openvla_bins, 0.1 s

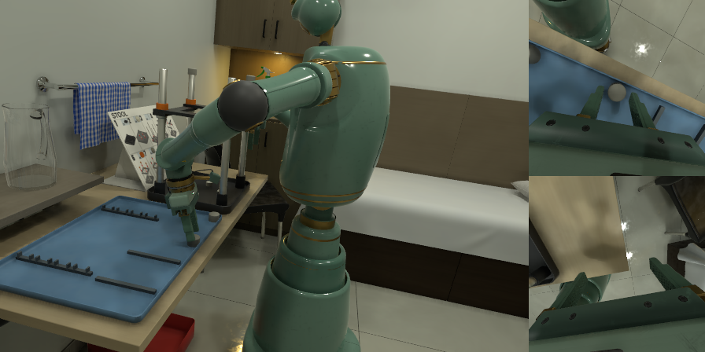R -50 -143 1577, -11 95 29, 19 -27 95, 110. L -189 147 922, 15 95 29, 0 29 -96, 45. Base. Camera 1231, 11 -95 -29

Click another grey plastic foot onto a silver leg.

128 128 128 128 128 128 255 127 132 129 128 128 128 105 128 128 128
